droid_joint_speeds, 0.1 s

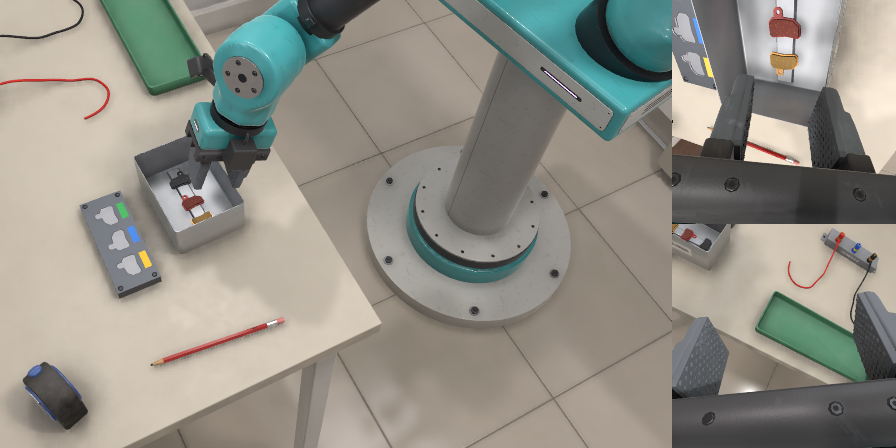R joints -12 15 143 24 -43 117, 508 -230 259, 89 6 -45, 29 -85 45, 94. L joints -21 56 95 -53 25 137, 727 -8 93, 32 -8 -94, -89 30 -33, 42. Camera 1008 496 873, -39 -38 -84, -78 62 8

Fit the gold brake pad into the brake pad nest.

[0.01, 0.00, 0.00, -0.01, 0.00, 0.01, 0.00, -0.10, 0.35, -0.88, 1.17, 1.09, -0.74, 0.55]
